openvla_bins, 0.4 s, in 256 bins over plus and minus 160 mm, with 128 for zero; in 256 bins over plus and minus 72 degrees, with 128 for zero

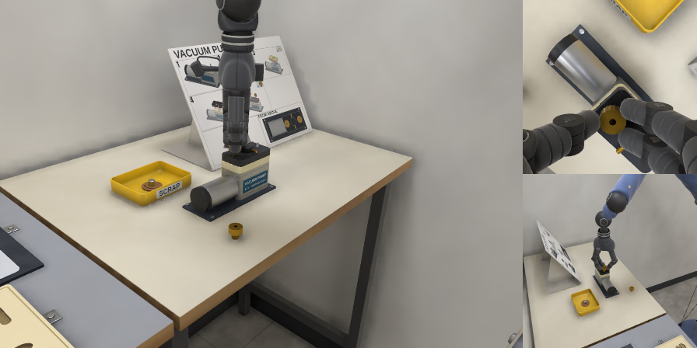R -52 -68 887, -5 90 42, -4 -43 90, 17, tips 0 -21 176, 15 19 178, -15 19 178. Base. Camera 444, 5 -91 -42

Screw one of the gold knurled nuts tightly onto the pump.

128 128 128 128 130 129 0 128 136 125 128 122 125 128 122 126 128 128 128
